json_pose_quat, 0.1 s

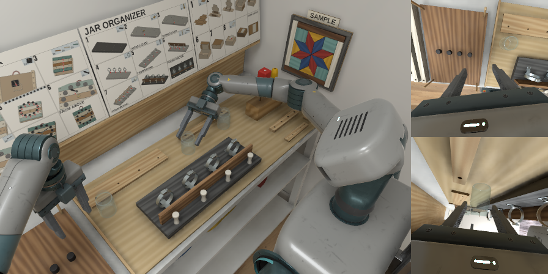R 675 -143 75, -22 84 -50, -97 -26 0, 74. L 564 355 185, 0 0 -100, 26 -97 0, 77. Base. Camera 13 413 887, 52 -51 -68, -70 -71 0
{"right": {"position": [0.675, -0.143, 0.075], "rotation": [0.303, -0.687, 0.529, 0.397], "gripper": 0.074}, "left": {"position": [0.564, 0.355, 0.185], "rotation": [0.000, 0.991, 0.130, 0.002], "gripper": 0.077}, "base": [0.000, 0.000, 0.000]}

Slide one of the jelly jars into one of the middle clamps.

{"right": {"position": [0.675, -0.143, 0.071], "rotation": [0.304, -0.687, 0.529, 0.395]}}
